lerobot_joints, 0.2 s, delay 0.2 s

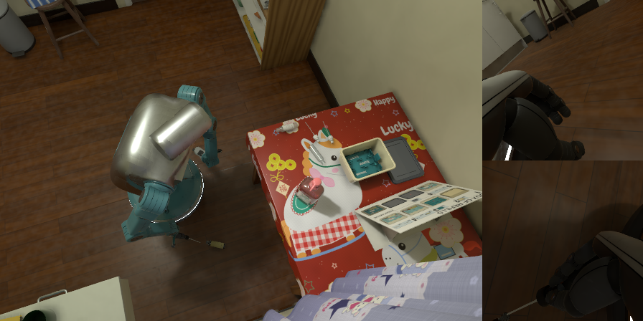R joints -4 22 -32 69 4 -30 -146, 194 -273 184, 61 4 -79, -79 0 -61, 4, tips 15 35 124, 22 54 125, 4 55 125. L joints 35 12 -90 39 50 -71 -145, 150 275 190, -10 26 -96, 93 -32 -18, 36, tips 15 -21 124, 21 -72 126, 4 -72 125. Torso joints 19. Base. Camera 542 -464 2061, -6 37 -93, 97 23 3
{"right_j1.pos": -3.5, "right_j2.pos": 22.2, "right_j3.pos": -31.7, "right_j4.pos": 69.3, "right_j5.pos": 3.6, "right_j6.pos": -30.2, "right_j7.pos": -146.4, "right_grip.pos": 4, "right_thumb_x.pos": 15.5, "right_thumb_y.pos": 35.4, "right_thumb_z.pos": 124.2, "right_index_x.pos": 21.7, "right_index_y.pos": 54.2, "right_index_z.pos": 125.5, "right_middle_x.pos": 4.0, "right_middle_y.pos": 55.0, "right_middle_z.pos": 125.2, "left_j1.pos": 35.2, "left_j2.pos": 12.5, "left_j3.pos": -89.9, "left_j4.pos": 39.2, "left_j5.pos": 50.1, "left_j6.pos": -71.3, "left_j7.pos": -144.5, "left_grip.pos": 38, "left_thumb_x.pos": 14.9, "left_thumb_y.pos": -21.0, "left_thumb_z.pos": 124.1, "left_index_x.pos": 20.7, "left_index_y.pos": -72.2, "left_index_z.pos": 125.5, "left_middle_x.pos": 4.0, "left_middle_y.pos": -72.0, "left_middle_z.pos": 125.0, "t1.pos": 19.3, "forward.pos": 0.0, "left.pos": 0.0, "turn_left.pos": 0.0}

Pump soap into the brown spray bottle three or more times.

{"right_j1.pos": 3.0, "right_j2.pos": 19.2, "right_j3.pos": -35.1, "right_j4.pos": 56.5, "right_j5.pos": 5.6, "right_j6.pos": -23.3, "right_j7.pos": -148.5, "right_grip.pos": 0, "right_thumb_x.pos": 16.0, "right_thumb_y.pos": 49.9, "right_thumb_z.pos": 119.6, "right_index_x.pos": 20.4, "right_index_y.pos": 45.1, "right_index_z.pos": 122.4, "right_middle_x.pos": 4.1, "right_middle_y.pos": 49.1, "right_middle_z.pos": 122.1, "left_j1.pos": 35.2, "left_j2.pos": 12.5, "left_j3.pos": -89.9, "left_j4.pos": 39.2, "left_j5.pos": 50.1, "left_j6.pos": -71.3, "left_j7.pos": -144.6, "left_grip.pos": 38, "left_thumb_x.pos": 15.0, "left_thumb_y.pos": -20.8, "left_thumb_z.pos": 124.2, "left_index_x.pos": 20.8, "left_index_y.pos": -72.4, "left_index_z.pos": 124.7, "left_middle_x.pos": 4.0, "left_middle_y.pos": -72.1, "left_middle_z.pos": 125.0, "t1.pos": 19.2, "forward.pos": 0.0, "left.pos": 0.0, "turn_left.pos": 0.0}
